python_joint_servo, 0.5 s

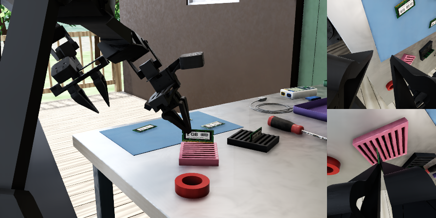R joints 53 31 76 -34 73 100, 446 -132 71, 45 -29 -84, 58 81 4, 3. L joints 69 15 96 -27 51 -30, 300 44 99, 46 -19 -87, 80 -34 49, 30. Camera 101 -770 313, 40 88 -26, 91 -42 -2
right.servo_j([0.933, 0.548, 1.329, -0.594, 1.273, 1.745])
right.gripper.move(0.003)
left.servo_j([1.207, 0.255, 1.681, -0.479, 0.890, -0.516])
left.gripper.move(0.030)

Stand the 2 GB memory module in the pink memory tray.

right.servo_j([0.936, 0.570, 1.356, -0.622, 1.218, 1.683])
right.gripper.move(0.000)
